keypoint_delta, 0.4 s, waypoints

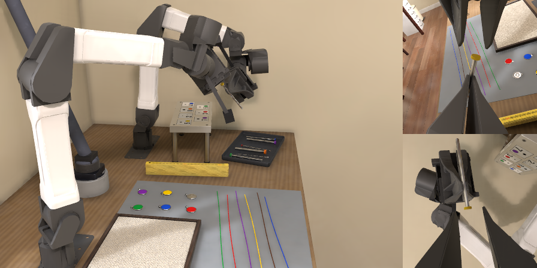R 46 263 1021, 19 31 93, -79 61 -4, 30. L 69 288 1063, -6 36 -93, -82 52 25, 4. Camera 531, 0 36 93, 100 1 0

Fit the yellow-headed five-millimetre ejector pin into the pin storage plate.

R507506523499502501498501500 L500500500504498499497503501
